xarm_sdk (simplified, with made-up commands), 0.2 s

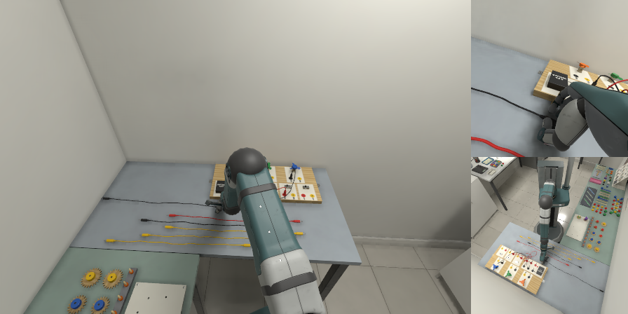R 674 -26 8, 24 34 -91, 83 -56 0, 5, tips 17 32 105, 19 60 106, 6 44 73. Base. Camera 20 141 873, 72 -29 -63, -37 -93 0
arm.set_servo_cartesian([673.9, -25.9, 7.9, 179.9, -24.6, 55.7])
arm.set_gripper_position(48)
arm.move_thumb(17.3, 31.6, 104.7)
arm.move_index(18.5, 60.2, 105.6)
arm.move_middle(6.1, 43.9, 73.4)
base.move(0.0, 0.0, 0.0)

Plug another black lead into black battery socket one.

arm.set_servo_cartesian([673.1, -25.6, -0.2, 179.9, -24.5, 55.6])
arm.set_gripper_position(65)
arm.move_thumb(17.3, 29.6, 106.7)
arm.move_index(17.5, 64.2, 107.6)
arm.move_middle(6.1, 43.9, 74.4)
